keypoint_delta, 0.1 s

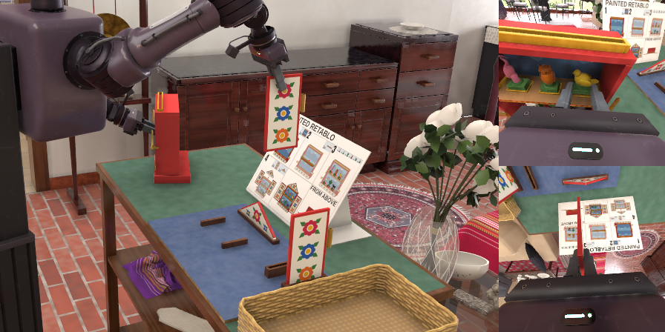R 97 392 1558, 38 90 19, -46 0 89, 7. L -264 661 1932, 91 40 12, 13 0 -99, 33. Base. Camera 825, 2 37 93, 100 -4 0

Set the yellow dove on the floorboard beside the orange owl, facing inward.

R500500500497499506503499494 L502499501496504533504504467 B500500500
